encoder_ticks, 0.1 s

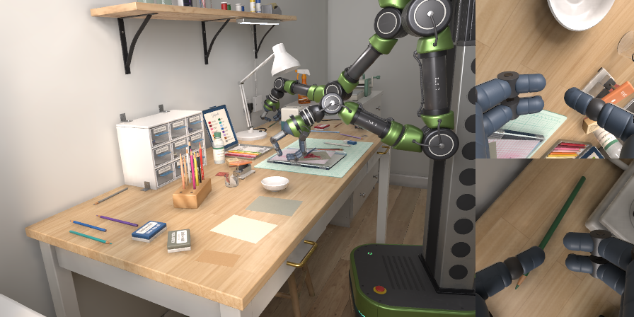R joints 37 37 63 16 -65 104, 626 -672 774, 3 -51 -86, -90 -38 20, 17, tips 0 -18 129, 12 16 131, -12 17 131. L joints -4 -15 132 -17 -55 -157, 500 219 818, 42 0 -91, 87 26 41, 17, tips 0 17 130, 12 -16 131, -12 -17 131. Torso joints 499. Base. Camera 402 1458 1188, 19 -94 -28, -98 -18 -6
2475,2465,2762,2233,1313,3233,17,0,-18,129,12,16,131,-12,17,131,1999,1879,3549,1858,1427,267,17,0,17,130,12,-16,131,-12,-17,131,499,0,0,2048

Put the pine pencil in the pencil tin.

2481,2522,2675,2226,1327,3422,17,0,-18,130,12,15,131,-12,17,131,1999,1880,3549,1858,1427,267,17,0,17,130,12,-17,131,-12,-17,130,499,0,0,2048
